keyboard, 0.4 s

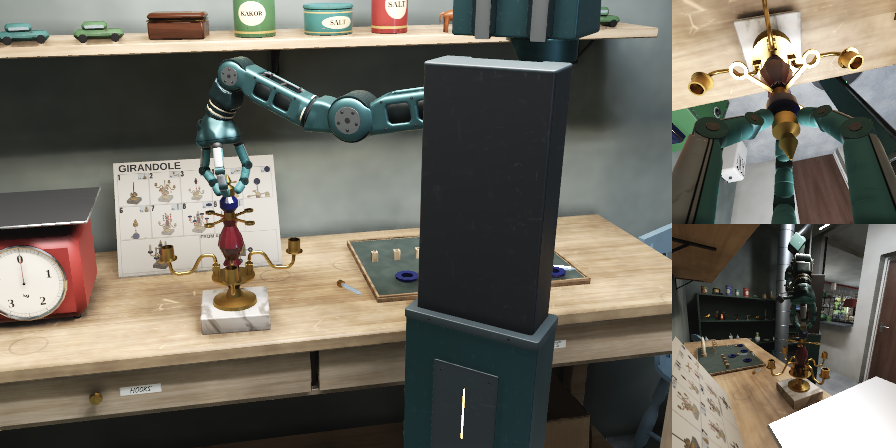R -237 455 1496, 11 97 -19, 86 -19 -48, 27, tips 0 -21 152, 21 12 153, -18 10 153. Base. Camera 761, 0 34 94, 100 1 0

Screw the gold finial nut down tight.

> d2 e43 x19 thumb 0 9 -5 index -18 -10 -8 middle 12 -7 -8
